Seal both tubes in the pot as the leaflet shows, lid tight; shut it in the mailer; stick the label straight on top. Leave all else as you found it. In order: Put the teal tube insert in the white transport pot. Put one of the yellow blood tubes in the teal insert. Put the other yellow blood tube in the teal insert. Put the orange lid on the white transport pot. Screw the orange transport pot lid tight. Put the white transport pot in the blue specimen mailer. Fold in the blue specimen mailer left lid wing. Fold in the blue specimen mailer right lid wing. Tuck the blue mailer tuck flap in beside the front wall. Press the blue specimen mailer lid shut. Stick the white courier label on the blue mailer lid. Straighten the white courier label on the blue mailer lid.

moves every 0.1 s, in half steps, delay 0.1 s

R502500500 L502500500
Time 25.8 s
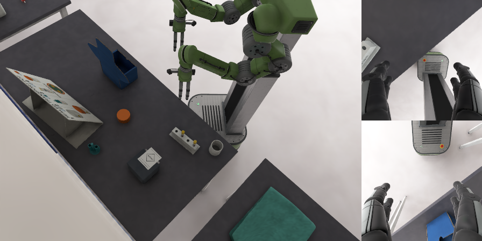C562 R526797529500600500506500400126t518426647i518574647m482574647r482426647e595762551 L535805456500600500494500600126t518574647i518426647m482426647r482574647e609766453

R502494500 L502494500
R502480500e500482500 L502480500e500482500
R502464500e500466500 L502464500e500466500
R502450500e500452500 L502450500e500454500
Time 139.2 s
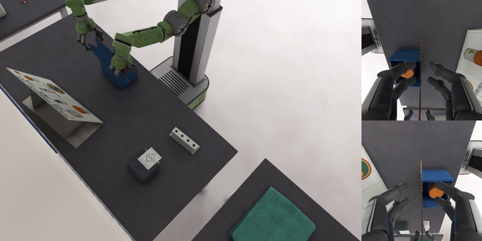C562 R414789502516597485569500572052t518466647i518535647m482535647r482466646e455741569 L455789462484598515431500428022t519518647i518480647m482481646r482520646e521743503

Rt500506500i500495500m500495500r500505500 Lt500495500i500505500m500505500r500495500
Rt500506500i500495500m500495500r500505500 Lt500495500i500505500m500505500r500495500
R503498503t500506500i500494500m500495500r500505500 Lt500495500i500505500m500505500r500495500
Rt500506500i500494500m500495500r500505500 Lt500495500i500505500m500505500r500495500
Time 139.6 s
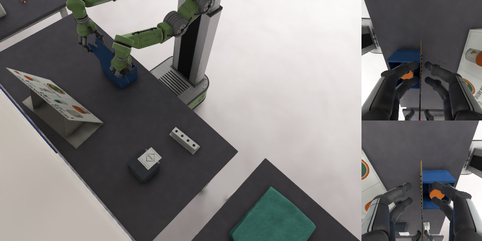C562 R415792501516597484569500572039t518473647i518529647m482529647r482472646e455742569 L454791462484598515431500428010t519512647i518486647m482486647r482514647e521744504

Rt500506500i500494500m500495500r500505500 Lt500495500i500505500m500505500r500495500
Rt500506500i500494500m500495500r500505500 Lt500495500i500505500m500505500r500495500
Rt500506500i500494500m500495500r500505500 Lt500499500i500501500m500501500r500495500
Rt500506500i500494500m500495500r500505500 Lt500495497i500507497m500507497r500494497
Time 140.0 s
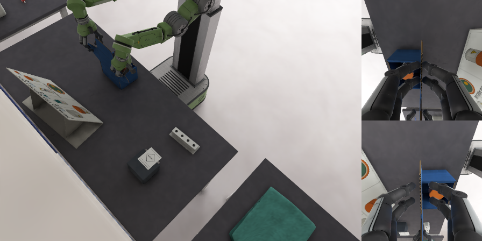C562 R415791501516597484569500572024t518481647i518522647m482523647r482477646e455742569 L454791462484598515431500428000t519507647i518491647m482491647r482508647e521744504

Rt500506500i500494500m500495500r500505500 Lt500486493i500519490m500519490r500483491
Rt500506500i500494500m500495500r500505500 Lt500479488i500530482m500529482r500473483
Rt500506500i500494500m500495500r500505500 Lt500478487i500531481m500531481r500471482
Rt500506500i500494500m500495500r500505500 Li500531481r500472482
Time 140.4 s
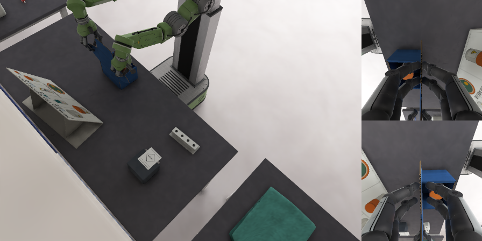C562 R415792501516597484569500572010t518489647i518515647m482517647r482483646e455742569 L454791462484598515431500428000t519505646i518492646m482493646r482506646e521744504

Rt500505500i500494500m500495500r500505500
Rt500501500i500494500m500495500r500505500
Ri500499499m500494500r500505500 L502498500
Rt500500499m500494500r500505500
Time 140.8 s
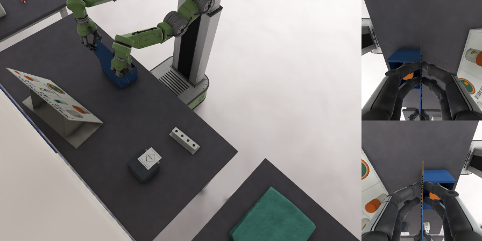C562 R415791501516597484569500572000t518493648i518510648m482511647r482489647e455742569 L454791462484598515431500428000t519505646i518492646m482493646r482506646e521744504

Rm500494500r500501500
Rt500508496i500488495m500492496r500508496
Rt500516492i500476489m500481489r500520489
Rt500523487i500468481m500472481r500530481
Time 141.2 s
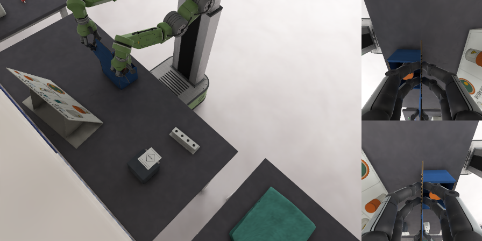C562 R415792501516597484569500572000t518493647i518509646m482507647r482491647e455742569 L454791462484598515431500428000t519505646i518492646m482493646r482506646e521744504

R502498502500504500500t500523487i500469481m500471481r500530481 L503498503500498500500
R505498505500514500500m500472482 L505498505500488500500
R508496508500526500500r500529482 L508498510500474500500
R514496511500538500500 L511498515500460502500
